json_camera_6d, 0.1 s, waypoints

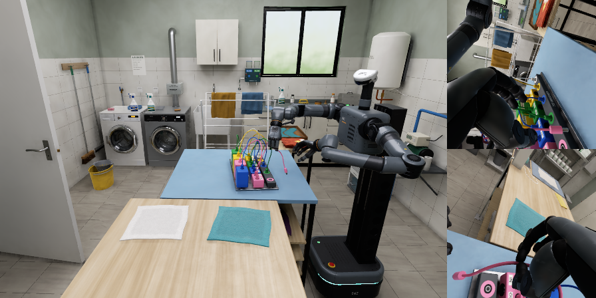R 294 9 1471, 0 94 33, -35 31 -89, 0, tips 18 36 108, 24 51 109, 6 45 63, -14 43 56. L 424 42 1458, -61 63 48, -6 57 -82, 45, tips 17 -16 124, 26 -77 125, 6 -78 124, -15 -78 121. Base. Camera 736, 0 -94 -34
{"right": {"position": [0.294, 0.009, 1.471], "rotation": [0.937, 0.118, -0.329, -0.349, 0.306, -0.885], "gripper": 0.000, "thumb": [0.018, 0.036, 0.108], "index": [0.024, 0.051, 0.109], "middle": [0.006, 0.045, 0.063], "ring": [-0.014, 0.043, 0.056]}, "left": {"position": [0.424, 0.042, 1.458], "rotation": [0.789, 0.530, 0.310, -0.057, 0.566, -0.823], "gripper": 0.045, "thumb": [0.017, -0.016, 0.124], "index": [0.026, -0.077, 0.125], "middle": [0.006, -0.078, 0.124], "ring": [-0.015, -0.078, 0.121]}, "base": [0.000, 0.000, 0.000]}

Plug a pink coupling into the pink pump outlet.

{"right": {"position": [0.294, 0.009, 1.471], "rotation": [0.933, 0.117, -0.341, -0.361, 0.305, -0.881], "gripper": 0.000, "thumb": [0.018, 0.043, 0.105], "index": [0.023, 0.045, 0.105], "middle": [0.006, 0.044, 0.064], "ring": [-0.013, 0.042, 0.056]}, "left": {"position": [0.424, 0.042, 1.458], "rotation": [0.789, 0.530, 0.310, -0.057, 0.566, -0.823], "gripper": 0.045, "thumb": [0.017, -0.016, 0.124], "index": [0.027, -0.078, 0.125], "middle": [0.006, -0.078, 0.124], "ring": [-0.016, -0.078, 0.121]}, "base": [0.000, 0.000, 0.000]}
